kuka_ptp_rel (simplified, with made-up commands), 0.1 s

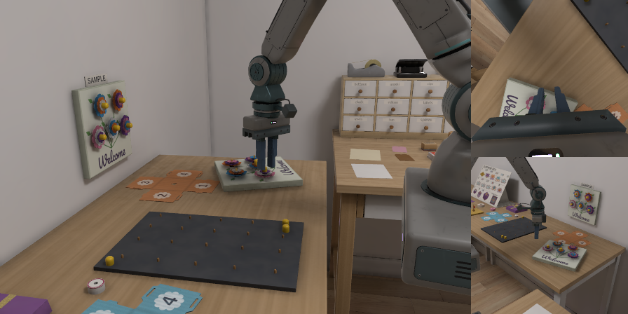R joints -4 27 -17 120 14 34 10, 485 -76 881, 2 0 -100, 54 84 1, 21. Torso joints 500. Base. Camera 199 814 1175, 37 -89 -28, -93 -38 -2

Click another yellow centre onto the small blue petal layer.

PTP_REL {A1 -3.21, A2 -1.08, A3 -0.24, A4 2.42, A5 0.10, A6 -1.18, A7 4.01}
